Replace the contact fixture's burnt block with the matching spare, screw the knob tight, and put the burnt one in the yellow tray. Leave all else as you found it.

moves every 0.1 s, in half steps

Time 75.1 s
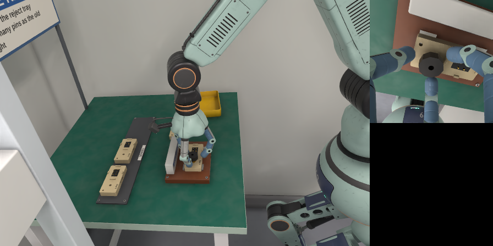C535 R490632395500600500522500598042t500470646i525515647m475515646e557513400

R498500500500380500500
R498500500500380500500
R500500500500382500500
R500500500500382500500
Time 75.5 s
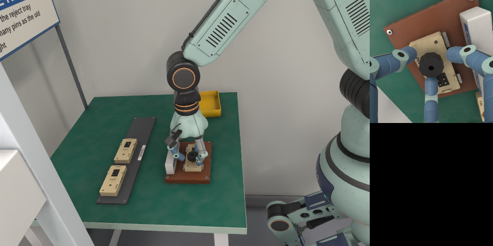C535 R490632395500600500438500578040t500472647i525515647m476514646e556513400

R500500500500382500500
R500500500500382500500
R500500500500382500500
R500500500500382500500
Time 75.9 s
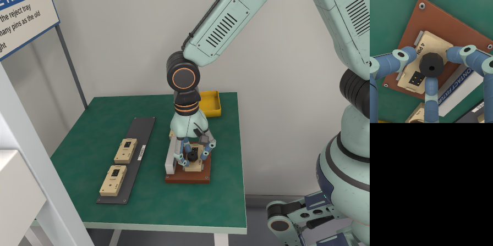C535 R490632395500600500400500501040t500472647i525515647m476514646e556513400

R500500500500382500500
R500500500500382500500
R500500500500382500500
R500500500500382500500
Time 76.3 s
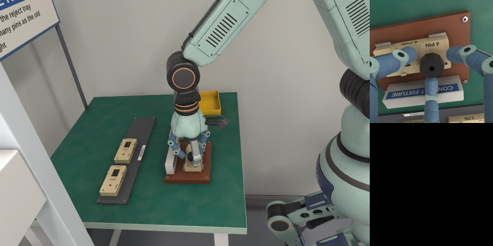C535 R490632395500600500436500423040t500472647i525515647m476514646e556513400

R500500500500382500500
R500500500500380500500
R500500500500384500500
R500500500500382502500
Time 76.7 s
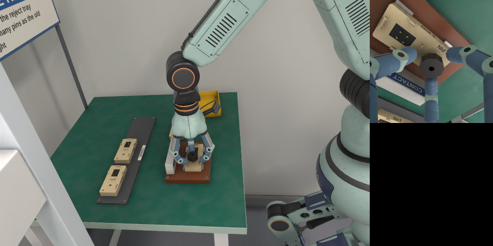C535 R490632395500600500508500400040t500472647i524515647m476514646e556514400

R500500500500380502500
R500500500500384500500
R500500500500384500500
R500500500500382500500
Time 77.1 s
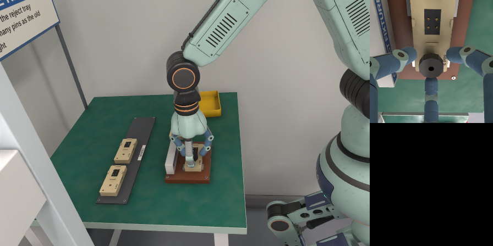C535 R490632395500600500588500452040t500472647i524515647m476514646e556513400

R500500500500412500500
R500500500500460500500
hold
hold
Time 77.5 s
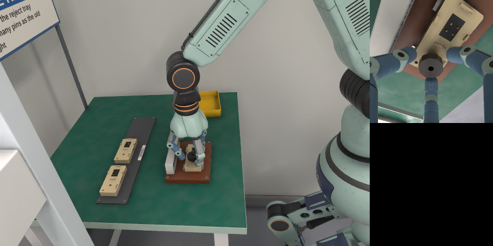C535 R490632395500600500600500491040t500472647i524515647m476514646e556513400

Rt500506500i496497500m504498500
R500500500500504500500
R500500500500506500500t500506500i496497500m504498500
R500500500500506500500t500506500i496497500m504498500
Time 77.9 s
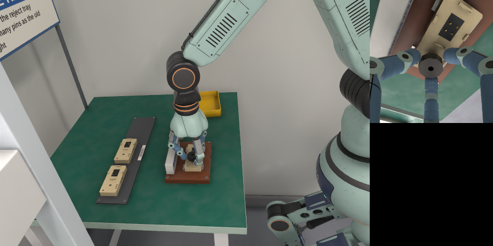C535 R490632395500600500599500488031t500477647i521512647m479512646e556513400

R500500500500508500500t500506500i496498500m504498500
R500500500500518500500t500501499i496498500m504498500
R502500500500558500500i495498500m499500500
R502500500500598500500t500506497i496498498m503497498
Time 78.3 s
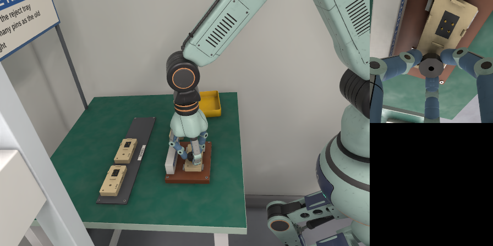C535 R490632395500600500594500467027t500478647i518510647m482512647e556513400

R500500500500616500500t500513496i490495495m510492495
R498500500500618500500t500518493i483491490m517488490
R500500500500620500500t500518492i482490489m519487489
R500500498500620500500
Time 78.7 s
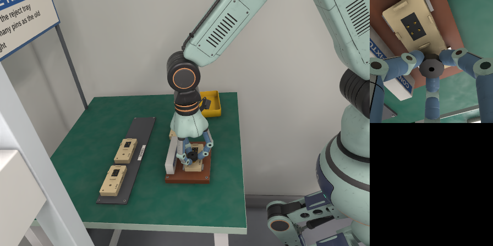C535 R490632395500600500535500406023t500481647i517509646m483512646e556513400

R500500498500620498500
R500500500500620498500i482491490m517486490
R500500500500622500500
R500500500500618500500
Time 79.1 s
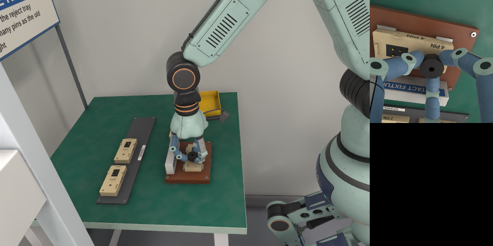C535 R490632395500600500458501409023t500481647i517509646m483512646e556513400

R498500500500618500500
R498500500500618500500
R498500500500618500500
R498500502498620500500
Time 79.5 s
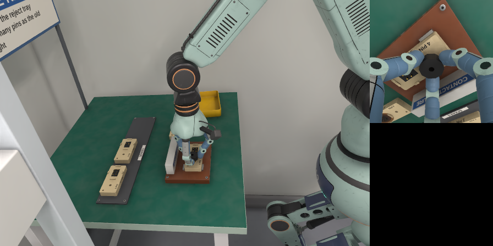C535 R490632394500600501401500485023t500481647i517509646m483512646e556514400

R500500502498622500500
R500500502500622500500
R500500502500622500500i481491490m516485490
R500500502500622500500
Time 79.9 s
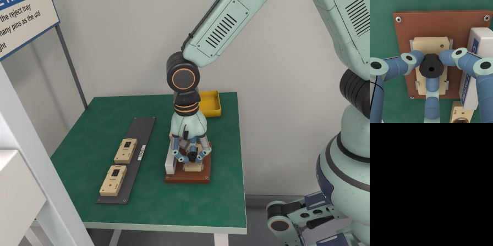C535 R490632394500600500427500569023t500481647i517509646m483512646e556514400

R500500502500620500500
R500500502500618498500
R502500502500620498500
R502500502500620500500
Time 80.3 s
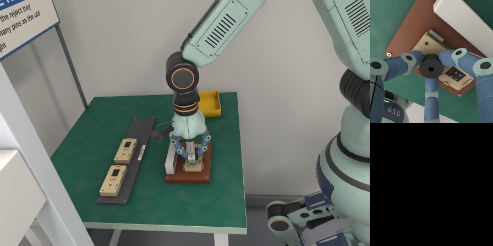C535 R489632394500600500509500600023t500481647i517509646m482511646e556514400

R502500502500620500500
R502500502500618500500
R502500500500620498500
R502500500500612498500
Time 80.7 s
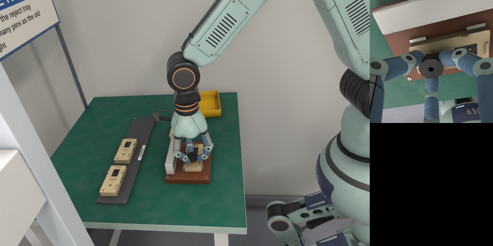C535 R489632395500600499583501556023t500481647i516509646m482511646e556514400

R502500500502570500500
R502500500502526500500
hold
hold
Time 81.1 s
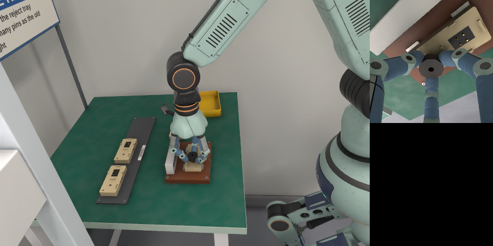C535 R489632395500600500596500527023t500481647i516510646m482511646e556514400

R502500500500488500500t500512495i486493493m513489493
R502500500500472500500t500504498i495498498m505496498
R502500500500436500500t500499500i501500500m499501500
R502500498500400500500t500497500i503501500m498502500
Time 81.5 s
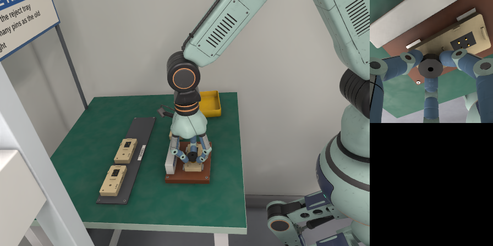C535 R489632395500600500587500549025t500479647i517510646m481511647e556513400

R502500498500382500500t500496500i504502500m497503500
R500500500500380500500m497502500
R500500500500382500500m499500500
R500500500500382500500i501500500
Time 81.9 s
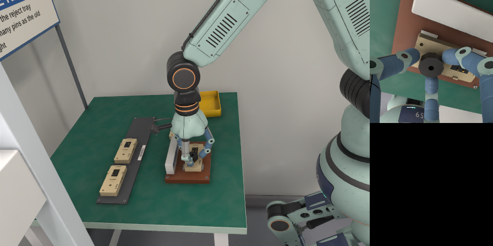C535 R490632395500600500518500598033t500476647i520512646m478513646e556514400

R500500500500380500500i501500500
R498500500500380500500
R498500500500380500500
R500500500498380500500
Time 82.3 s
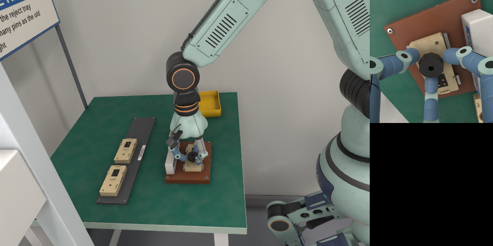C535 R489632395500600500434500575033t500476647i521512646m479512646e556514400

R500500500498380500500
R500500500500378502500
R500500500500380502500
R500500500500382500500
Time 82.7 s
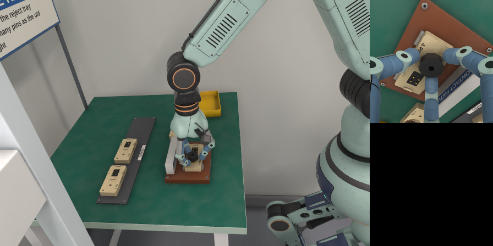C535 R490632395500600500400500496033t500476647i521512646m479512646e556513400

R500500500500380500500
R500500500500380500500
R500500500500380500500
R500500500500380500500
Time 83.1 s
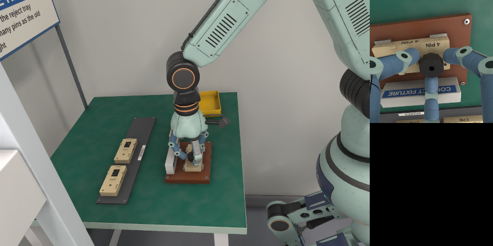C535 R490632395500600500441500419033t500476647i521512646m479512646e556514400

R500500500500380502500
R500500500500382502500
R500500500500380500500
R500500500500380500500
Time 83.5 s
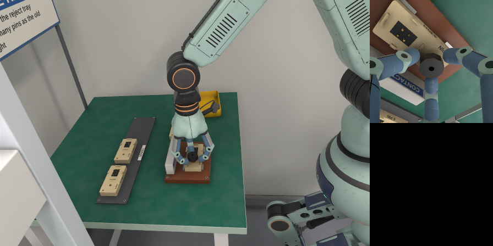C535 R490632395500600500526500403033t500476647i521512646m479512646e556514400

R500500500500380502500
R500500500500382502500
R500500500500380500500
R500500500500388500500
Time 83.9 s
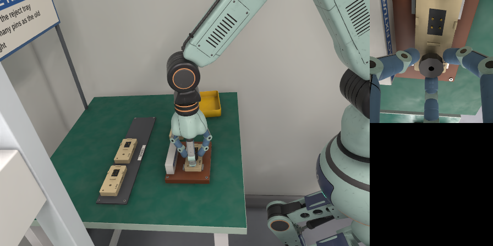C535 R490632395500600500592500461033t500476647i521512646m479512646e556514400

R500500500500432500500
R500500500500474500500
R500500500
hold
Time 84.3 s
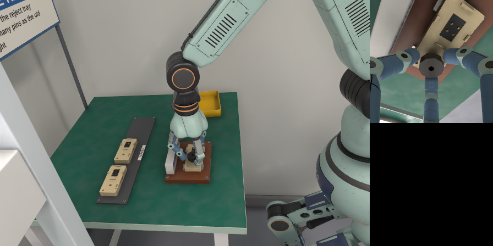C535 R490632395500600500600500491033t500476647i521512646m479512646e556514400

Rt500506499i496498500m504498500
R500500500500504500500
R500500500500506500500t500506499i496498500m504498500
R500500500500508500500t500499500i499499500m499500500
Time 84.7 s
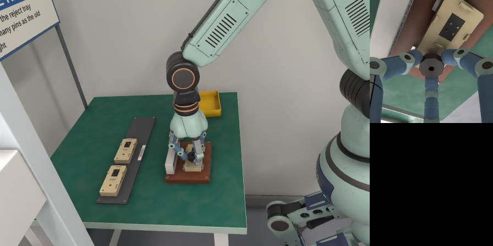C535 R489632395500600500599500488026t500479647i519511647m481511647e556514400

R500500500500518500500t500506498i493496497m507496497
R500500500500558500500t500511495i486492493m514491493
R500500500500598500500
R502500500500616500500t500511495i486493493
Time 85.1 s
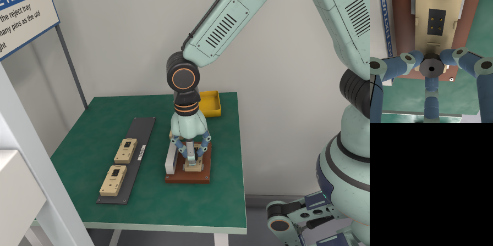C535 R489632395500600500580500441024t500481646i518509646m483510646e556514400

R502500500500620500500t500512494i484492491m514491492
R500500500500622498500t500514494i482492491m516490491
R500500500500618498500t500514493i482491490m517490490
R500498500500620500500
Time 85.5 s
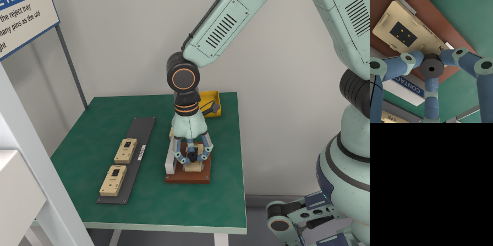C535 R490632395500600500504500400023t500481646i518509646m483510646e556514400

R500498500500618500500
R500500500500622498500
R500500500500620498500
R500498500500622500500
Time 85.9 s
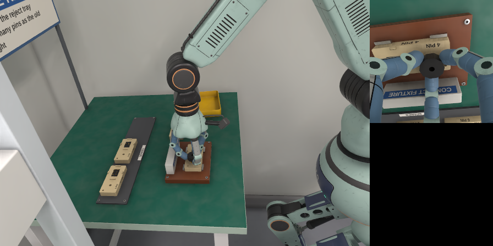C535 R490632395500600500424500435023t500481646i518509646m483510646e556514400

R500498500500620500500i481492490m517489491
R500498500500620500500
R500498500500620498500
R500500500500622498500
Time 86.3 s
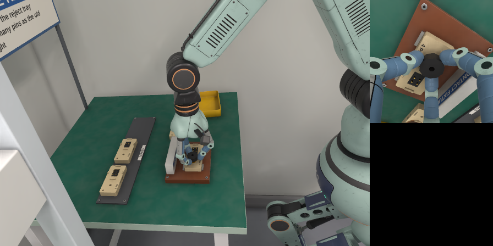C535 R490632395501600500402500519023t500481646i517510646m483510646e556514400

R498500502500620500500
R500498502500620500500
R500498502500620500500
R500500500500620500500
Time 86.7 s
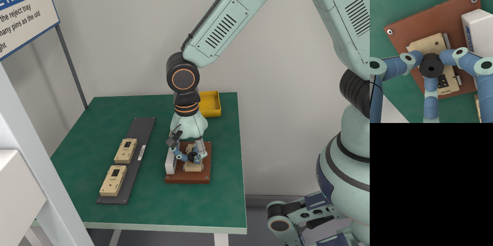C535 R490632395500600500454500589023t500481646i518509646m483510646e556514400

R500500500500622500500
R500498502500620500500
R500498502500618500500
R500500500500620500500
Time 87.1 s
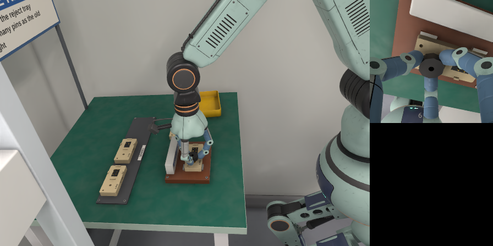C535 R489632395500600500541500591023t500481646i517509646m483510646e556514400

R500500500500620500500
R500498502500620500500
R500498502500612500500
R500500500500572500500
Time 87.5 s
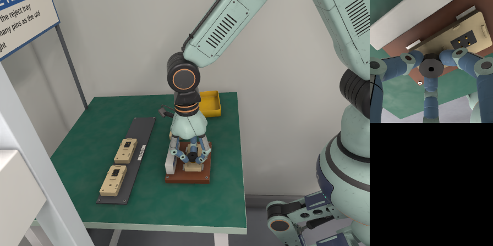C535 R489633395500600500595500531023t500481646i517510646m482510646e556514400

hold
R500498500500504500500
hold
R502498500500498500500t500511495i486494493m514492493
R502498500500490500500t500504499i495498498m505497498
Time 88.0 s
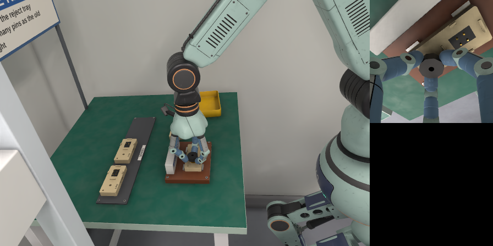C535 R489632395500600500596500527023t500481646i517510646m482510646e556514400

R500500500500474500500t500499500i501501500m499501500
R500500500500438500500t500497500i503501500m497502500
R502500500500402500500i503501500
R502500500500384500500
